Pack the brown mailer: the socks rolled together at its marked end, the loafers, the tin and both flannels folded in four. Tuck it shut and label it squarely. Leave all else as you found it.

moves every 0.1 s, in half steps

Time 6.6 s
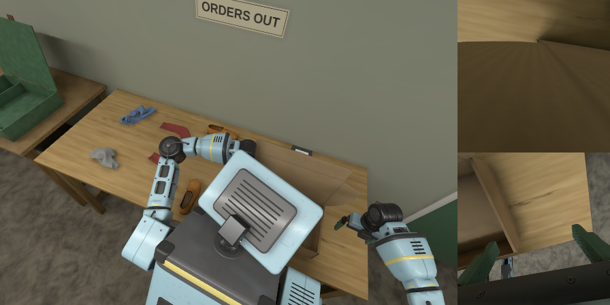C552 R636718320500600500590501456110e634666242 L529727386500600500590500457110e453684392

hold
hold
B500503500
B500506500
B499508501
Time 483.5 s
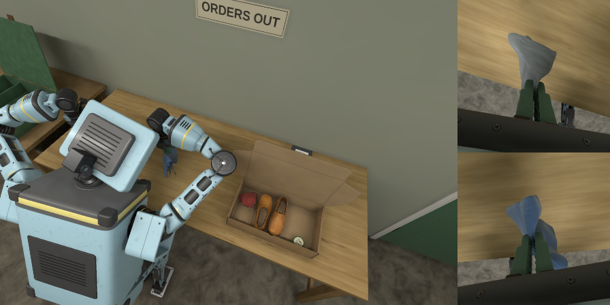C552 R440711408500600500597500476007e506673370 L343711430500600500597500476004e273675405

hold
hold
hold
hold
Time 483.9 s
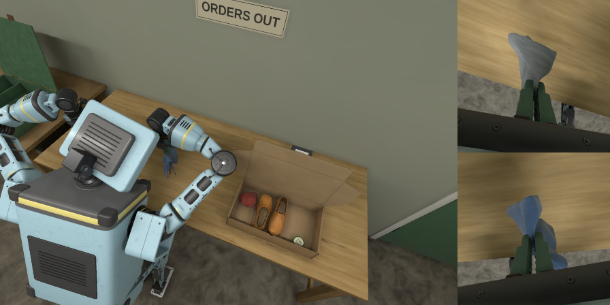C552 R440711408500600500597500476007e506673370 L343711430500600500597500476004e273675405

hold
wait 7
R501482503 L501488503
R502464504 L502476504
R502456504 L502470504
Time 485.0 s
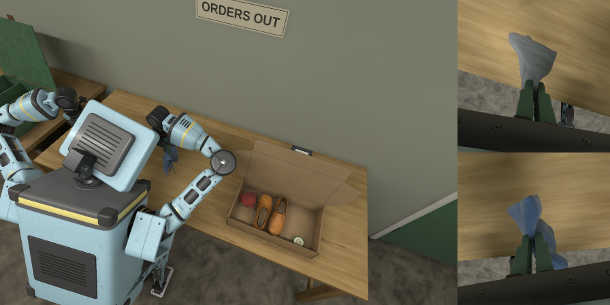C552 R441707408500600500597500476007e505672370 L343708430500600500597500476004e274674406

R501460506 L501472506
R501476503 L501484503
hold
R500500500
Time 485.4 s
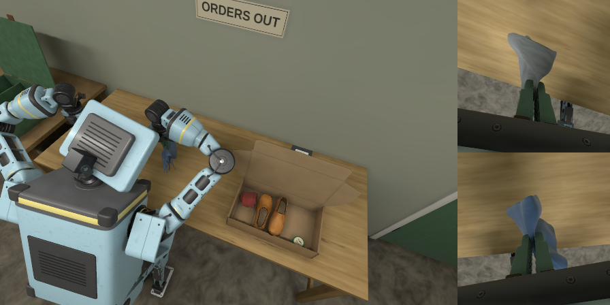C552 R441701409500600500597500476007e504670370 L343704431500600500597500476004e275673406

hold
hold
hold
hold
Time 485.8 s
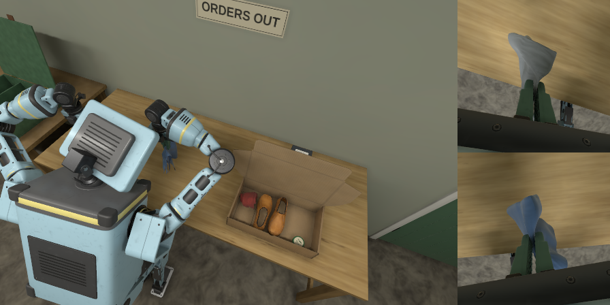C552 R441702409500600500597500476007e504670370 L343704431500600500597500476004e275673406

hold
B500499500
B499497500
B499495499
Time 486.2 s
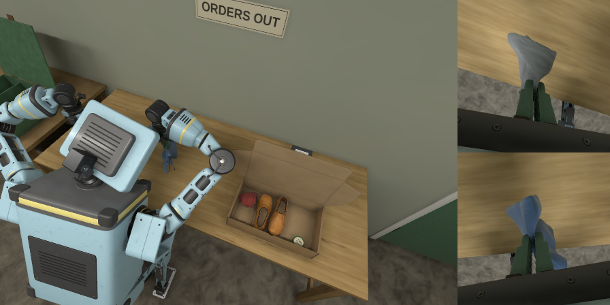C552 R441702409500600500597500476007e504670370 L344704431500600500597500476004e275673405

B499492499
B499490499
B498488499
B498487498
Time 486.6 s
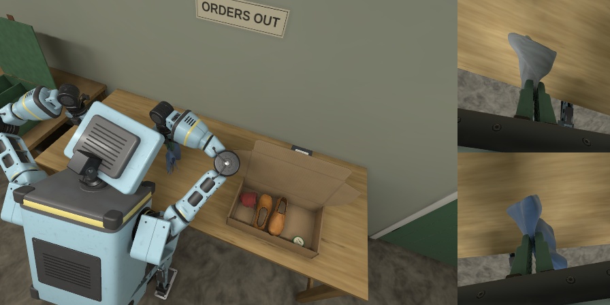C552 R446702406500600500597500476007e508670368 L349704429500600500597500476004e279673404

B498485498
B498482498
B497480498
B497479498
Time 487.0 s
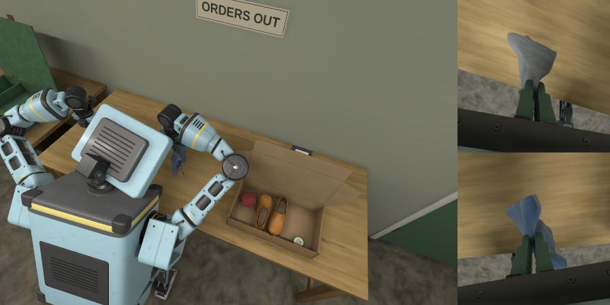C552 R453702404500600500597500475007e516670364 L356704427500600500597500475004e287673402

B496477498
B496475498
B496473497
B496472497
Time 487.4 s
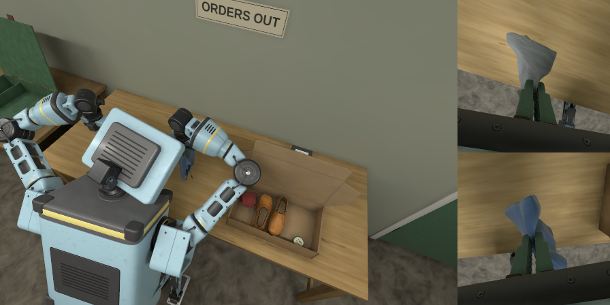C552 R466702398500600500597500474007e527670359 L369704422500600500597500475004e298673398

B496471497
B496469497
B495468496
B495466496
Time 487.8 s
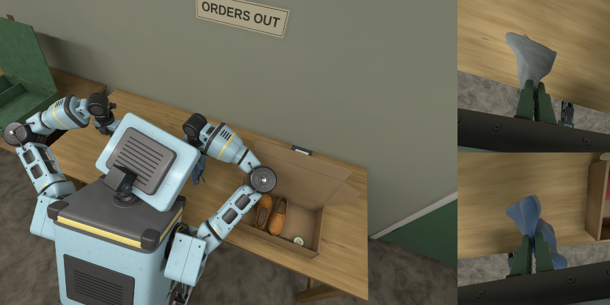C552 R478702393500600500596500474007e540670352 L381704418500600500596500474004e312673394

B495465496
B495465496
B495464496
B494463496
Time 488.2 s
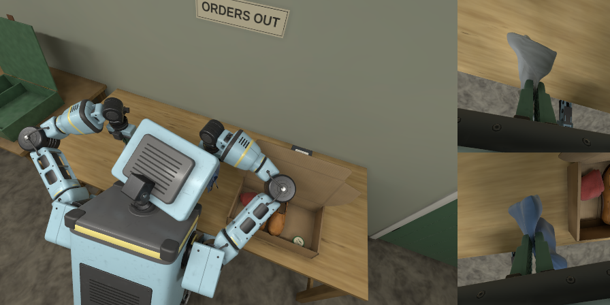C552 R494702386500600500596500472007e555670344 L397704412500600500596500473004e327673389

B494462496
B494461496
B494461496
B494461496
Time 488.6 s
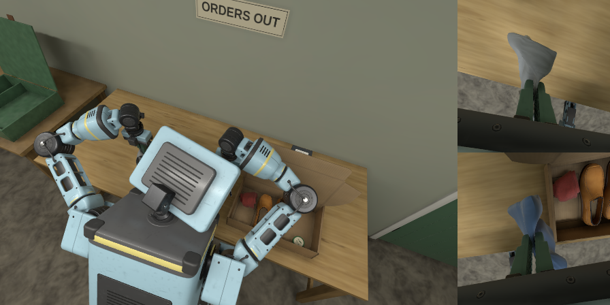C552 R511702377500600500596500471007e571670335 L415704405500600500596500471004e344673383

B495460496
B495460496
B494460496
B494461496
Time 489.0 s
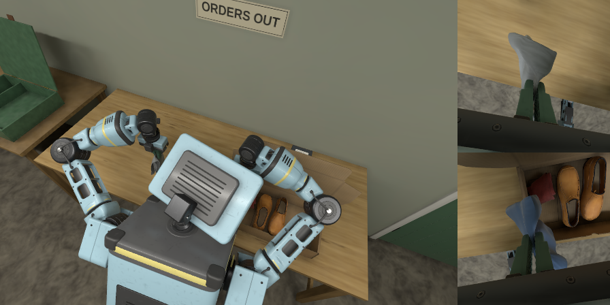C552 R530702368500600500595500470007e588670326 L435704397500600500595500470004e362673377

B494461496
B494461495
B494461495
B495462496
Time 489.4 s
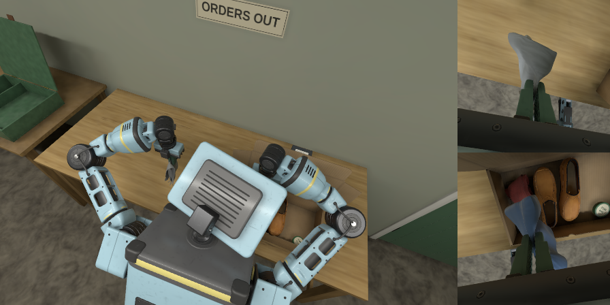C552 R547702359500600500595500468007e605670316 L452704389500600500595500469004e379673370

B495463497
L499500502 B495464496
B494465496
B495466496
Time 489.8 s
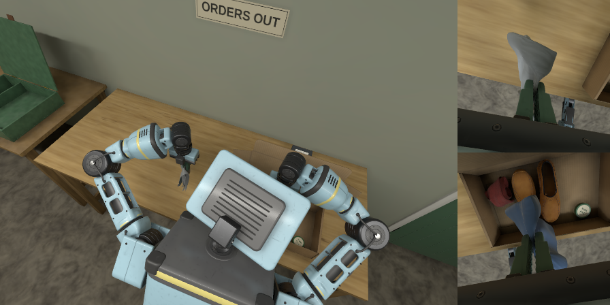C552 R563702351500600500595500467007e620670308 L468704382500600500595500468004e395673364

B495467497
B495468497
B495469497
B496470497
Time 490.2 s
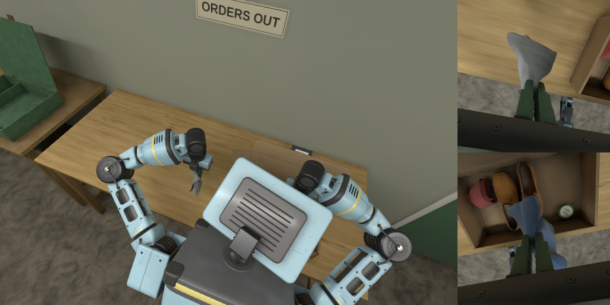C552 R576702344500600500594500467007e633670300 L482704376500600500594500467004e409673358

B496472497
B496474497
B497476497
B497477497
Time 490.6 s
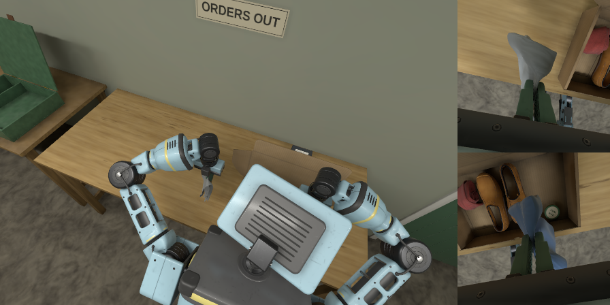C552 R587701338500600500594500466007e644670293 L493704371500600500594500466004e420673354

B497479498
B497481498
B497483498
B498485498
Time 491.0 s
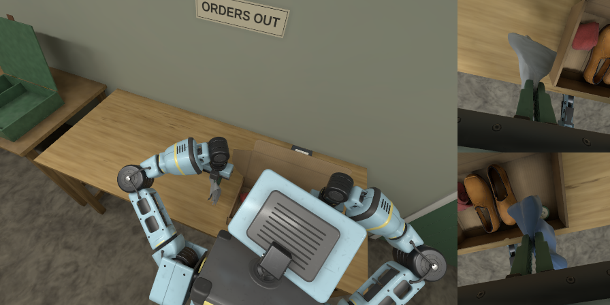C552 R595702333500600500594500465007e652670288 L501704367500600500594500465004e429673350

B498487499
B498488499
B499490499
B499493499
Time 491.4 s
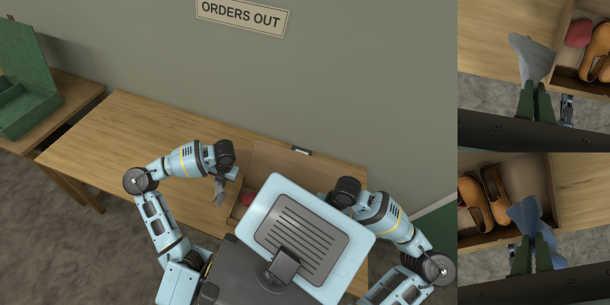C552 R600702331500600500594500465007e657670285 L506704365500600500594500465004e434673348

B499496499
B500498500
hold
hold
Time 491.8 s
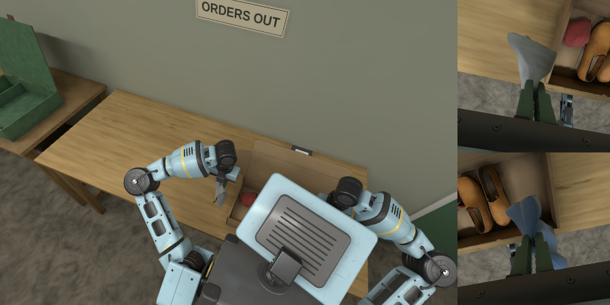C552 R600702331500600500594500465007e658670284 L507704364500600500594500465004e435673348

hold
hold
hold
hold
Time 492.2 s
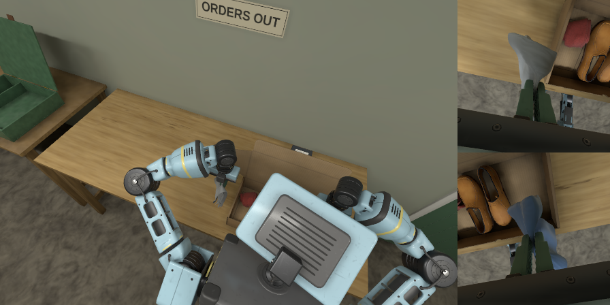C552 R600702331500600500594500465007e658670284 L507704364500600500594500465004e435673348

hold
hold
hold
hold
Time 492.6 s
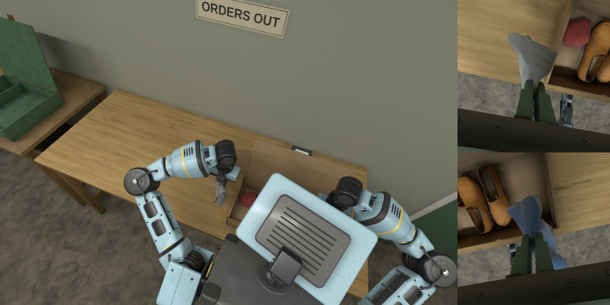C552 R600702331500600500594500465007e658670284 L507704364500600500594500465004e435673348

hold
hold
hold
hold
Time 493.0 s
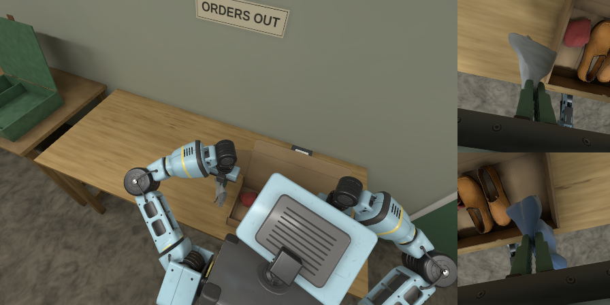C552 R600702331500600500594500465007e658670284 L507704364500600500594500465004e435673348

hold
hold
hold
hold
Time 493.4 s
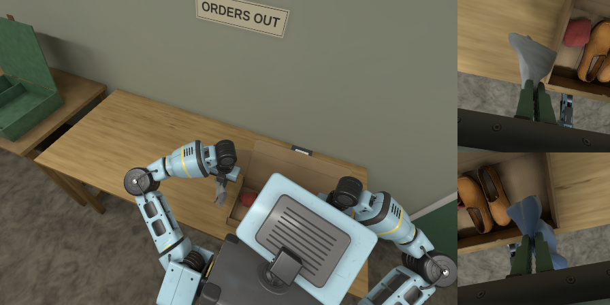C552 R600702331500600500594500465007e658670284 L507704364500600500594500465004e435673348

hold
hold
hold
hold
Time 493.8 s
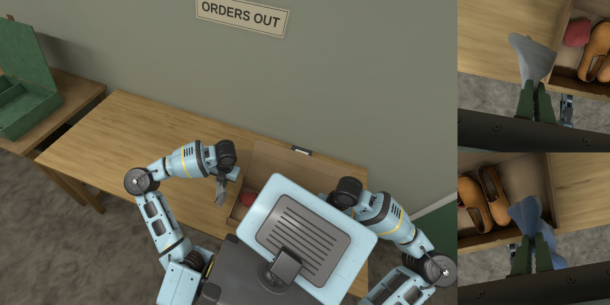C552 R600702331500600500594500465007e658670284 L507704364500600500594500465004e435673348

hold
hold
hold
R492502509
R480504518
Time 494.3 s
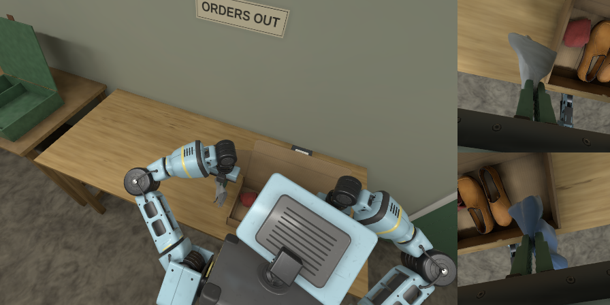C552 R599702332500600500594500465007e658670285 L507704364500600500594500465004e435673348

R472506527
R466506532503500499500
R464508536
R464508536
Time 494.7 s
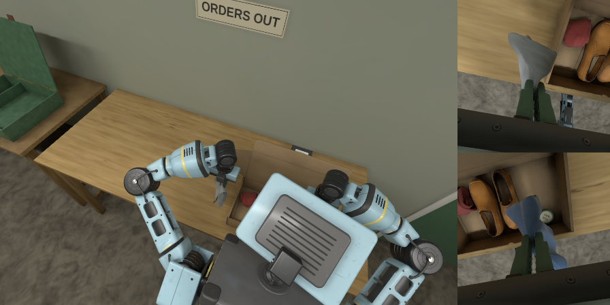C552 R592703339500600501594500465007e652669292 L507704364500600500594500465004e435673348

R462508535
R462508535503500499500
R464508536
R464508536e461490525
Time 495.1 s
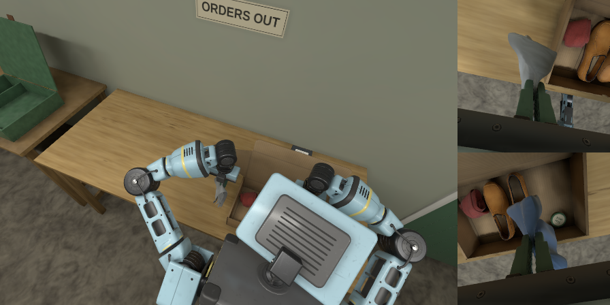C552 R583705347501600502594500465007e644669299 L507704364500600500594500465004e435673348

R464508536503500499500e463492523
R464506536
R464508536
R464508536501500498500
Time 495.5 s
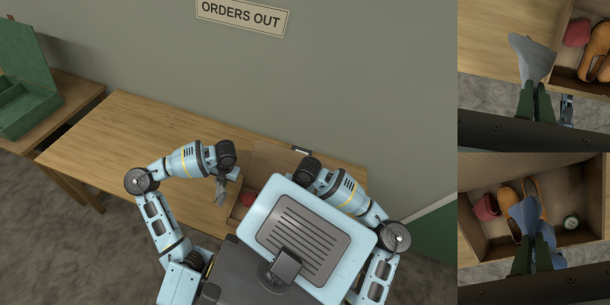C552 R575707355501600503594500465007e635669305 L507704364500600500594500465004e435673348

R462508535
R462508535503500499500
R464510536
R465514534
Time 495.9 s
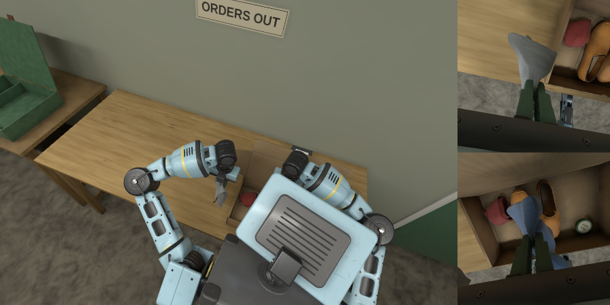C552 R567709363502600504594500465007e625670310 L507704364500600500594500465004e435673348

R471524529
R477534523
R486544517e489514509
R493548510
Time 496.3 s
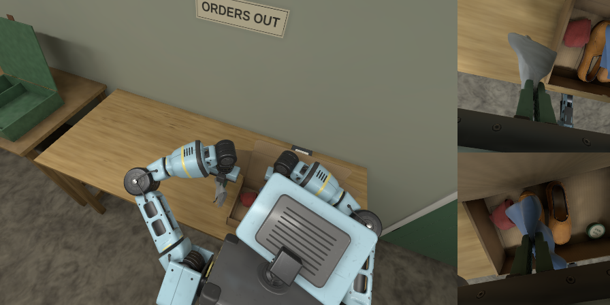C552 R563717367502600504594500465007e619673314 L507704364500600500594500465004e435673348

R501550503502500501500
R510548500
R523540494
R535532488
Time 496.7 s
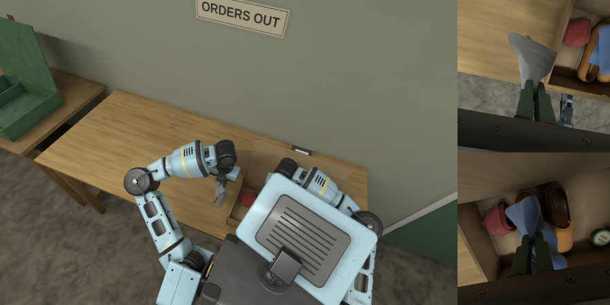C552 R566727366502600505594500465007e623678314 L506704364500600500594500465004e435673348

R542524485
R545520484
R545518484
R543520483e541502479
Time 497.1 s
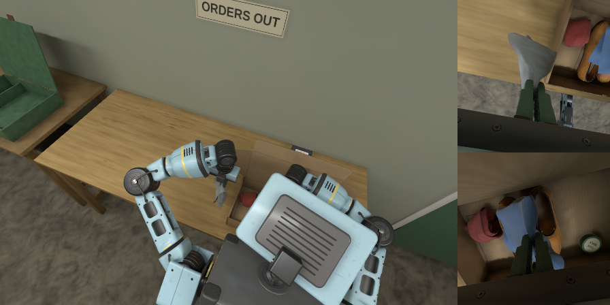C552 R576732363501600505594501465007e633681311 L507704364500600500594500465004e435673348

R544522482e541506479
R544520482e541510479
R543522483
R542526485
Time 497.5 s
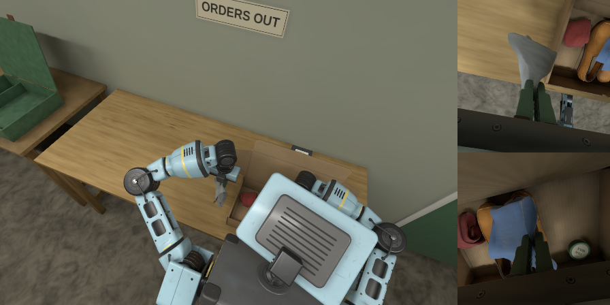C552 R584736359501600505594501465007e642683306 L507704364500600500594500465004e435673348

R542528485
R539528485
R535528488
R530526489
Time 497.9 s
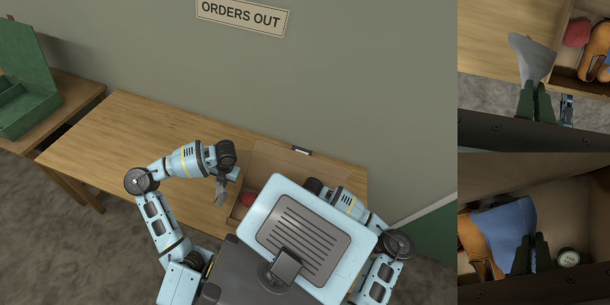C552 R593742356501600505594500465007e650687302 L507704364500600500594500465004e435673348

R524520490
R517514492
R509506497
hold
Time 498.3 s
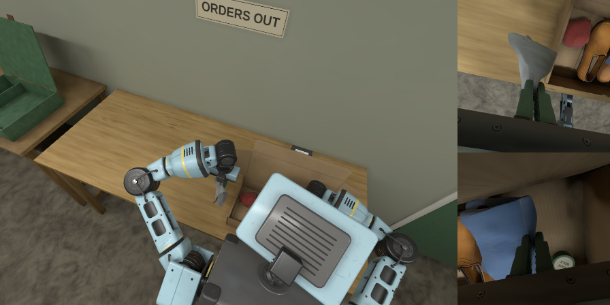C552 R597746355501600505594500465007e653689299 L507704364500600500594500465004e435673348

hold
hold
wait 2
R507506497
R513512495
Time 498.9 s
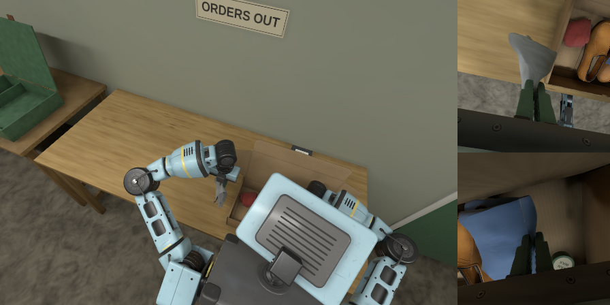C552 R598747354502600505594500465007e653689299 L506704364500600500594500465004e435673348

R523520491e515500486
R528524490e520506482
R528524490e518512484
R530524489
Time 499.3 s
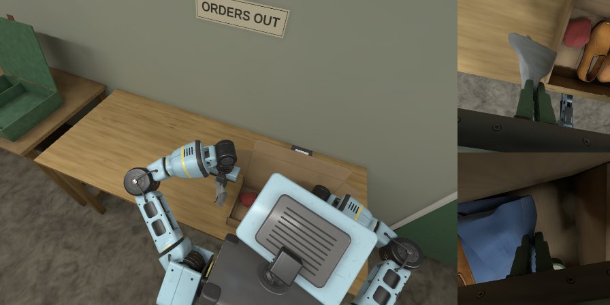C552 R603752352502600505594500465006e657691296 L507704364500600500594500465004e435673348

R530522489
R528524488
R527526489
R528524490
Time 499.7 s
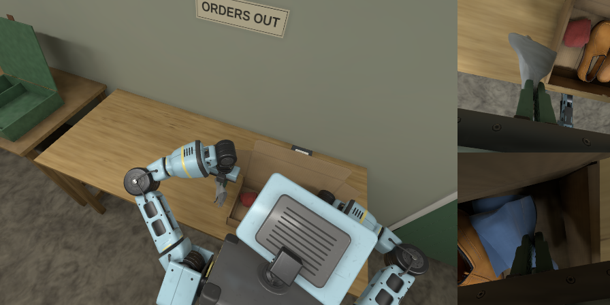C552 R610757350501600505594500465006e661694291 L507704364500600500594500465004e435673348

R527522489
R523520491
R519516494
R513510495
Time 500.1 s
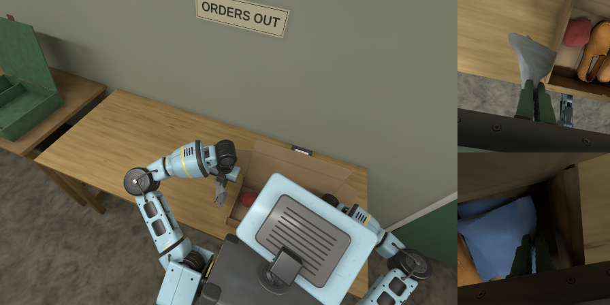C552 R615761348501600505594500465007e664696288 L507704364500600500594500465004e435673348

hold
hold
R500500500
hold
R500500500500502500517
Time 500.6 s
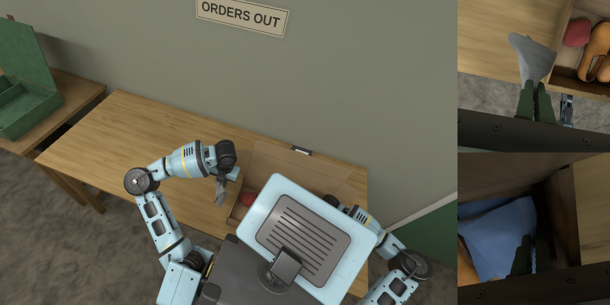C552 R615761348502600505594500465010e665697287 L507704364500600500594500465004e435673348

R499492502
R496480502
R494468501
R494462501e496476502
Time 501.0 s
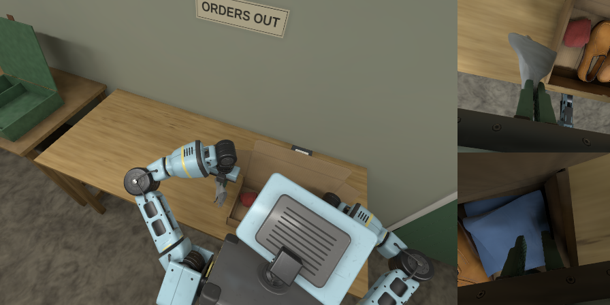C552 R614756348501600505593500464024e665695287 L507704364500600500594500465004e435673348

R494460501
R496460499
R494460498
R493458500
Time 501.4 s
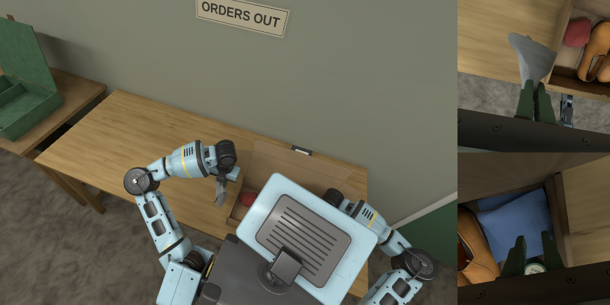C552 R613747348502600505593500464024e664690287 L507704364500600500594500465004e435672348

R494458501
R496460499
R494460498
R493460495e495474497
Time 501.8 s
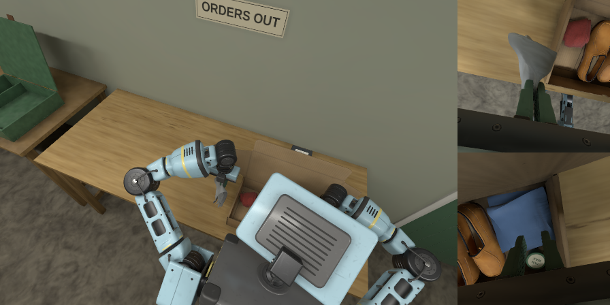C552 R612738348501600505593500464024e663686288 L507704364500600500594500465004e435672348

R496460492
R496462488
R498466484
R500472486
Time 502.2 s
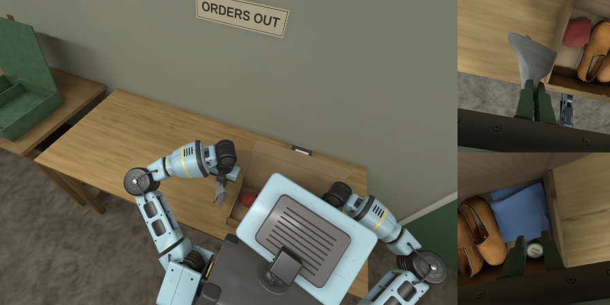C552 R611731345502600505593500464024e663682286 L507704364500600500594500465004e435673348

R500476490
R498484492
R499492494
hold
